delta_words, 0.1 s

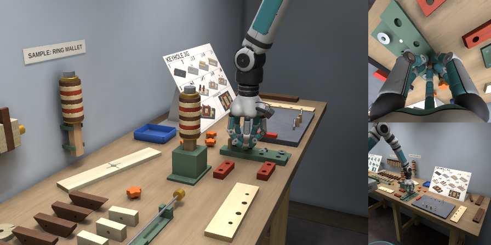R 183 422 1060, 0 100 0, -90 0 45, 20, tips 0 -18 146, 17 -6 146, 10 14 147, -11 15 146, -17 -5 147. Base. Camera 1309, 0 32 95, 100 1 0

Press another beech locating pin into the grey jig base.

R right 1 tipaway 0 close 8t500504500i496501500m497496500r502496500l505501500
